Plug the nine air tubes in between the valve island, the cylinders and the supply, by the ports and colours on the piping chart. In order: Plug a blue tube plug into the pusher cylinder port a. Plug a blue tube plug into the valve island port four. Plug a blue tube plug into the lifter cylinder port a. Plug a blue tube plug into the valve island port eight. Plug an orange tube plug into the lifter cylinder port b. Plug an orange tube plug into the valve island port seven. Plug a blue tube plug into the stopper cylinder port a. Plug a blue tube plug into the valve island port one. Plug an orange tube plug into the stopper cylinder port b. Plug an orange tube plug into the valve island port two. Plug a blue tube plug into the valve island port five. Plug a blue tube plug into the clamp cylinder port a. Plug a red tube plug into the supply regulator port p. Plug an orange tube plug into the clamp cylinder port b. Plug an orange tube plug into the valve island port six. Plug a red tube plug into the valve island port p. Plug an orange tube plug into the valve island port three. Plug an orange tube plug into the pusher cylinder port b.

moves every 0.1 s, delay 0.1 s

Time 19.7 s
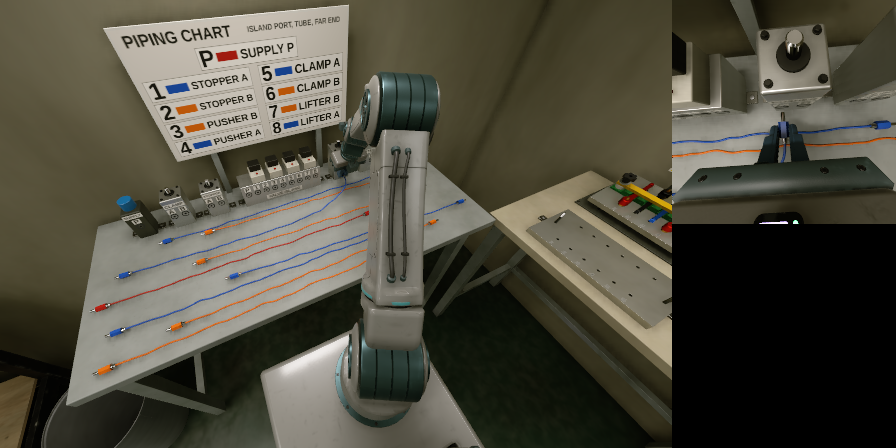C550 R507646436483591537591500542013e524544341 E476549

R498501505
R498501505
R498500505
R499500504
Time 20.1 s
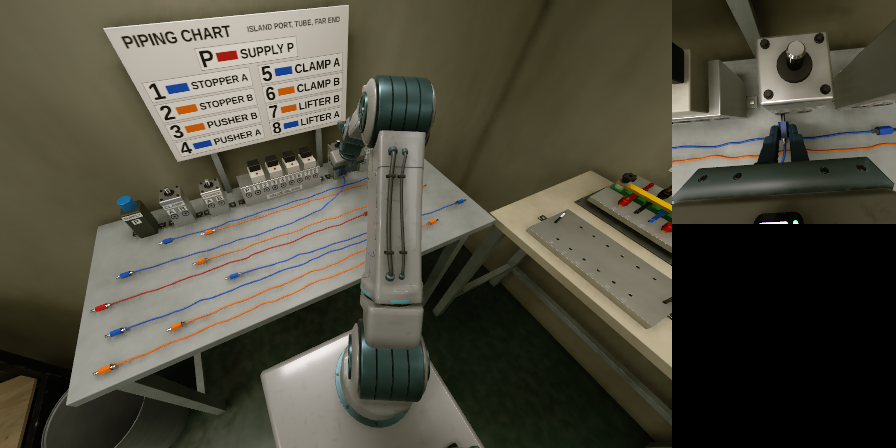C550 R506647438482591537591500542013e524545343 E476549

hold
hold
R498500505
R497500508
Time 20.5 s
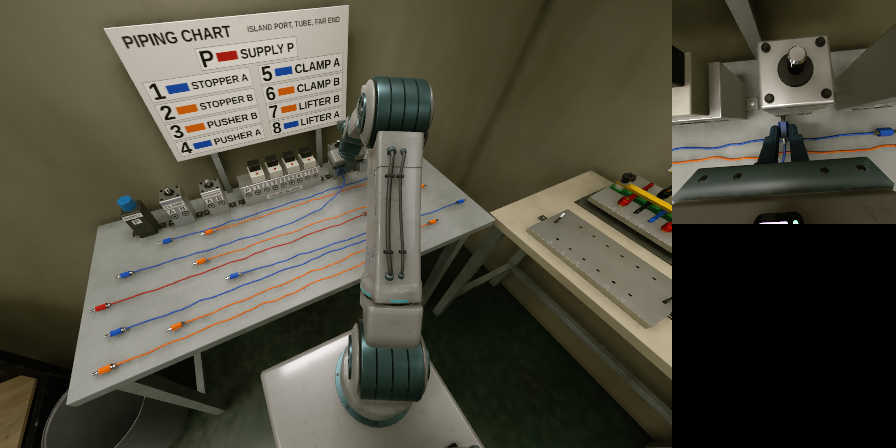C550 R506647439483591537591500542013e523545344 E476549

R496500509
R496500509
R496500510
R496500510502500500500
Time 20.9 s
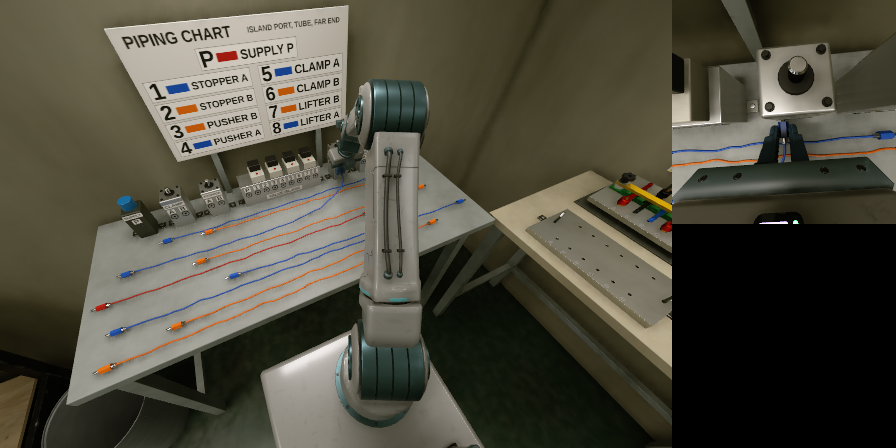C550 R505647441483592536591501542013e522547345 E476549

R497500507
hold
hold
R498500504
R500500501
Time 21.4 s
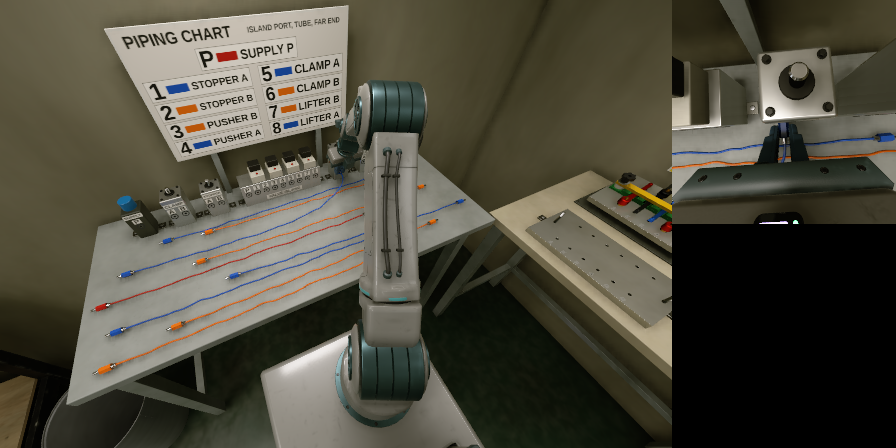C550 R504647441483592536591500542013e522547346 E476549

R500500500
R500500499
R500499499
hold
R501499499
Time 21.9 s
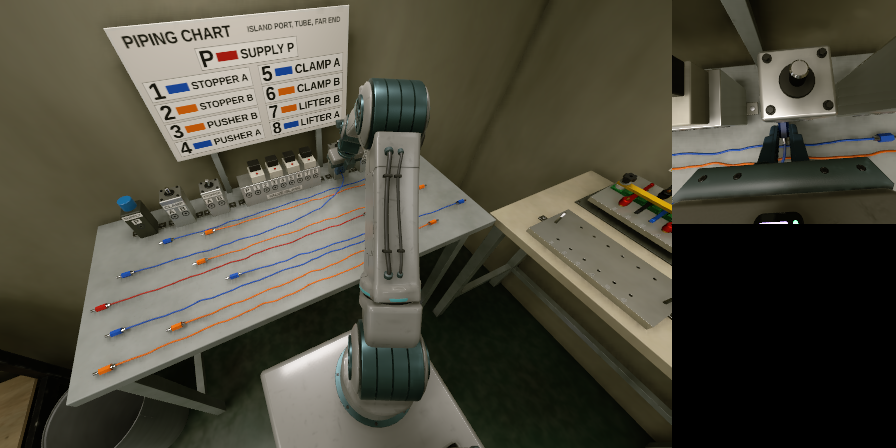C550 R505647441483591537591500542013e523546344 E476549

hold
R501499499500500500510
R501499500500500500507
R501498499
R502491496
R504483489500500500504
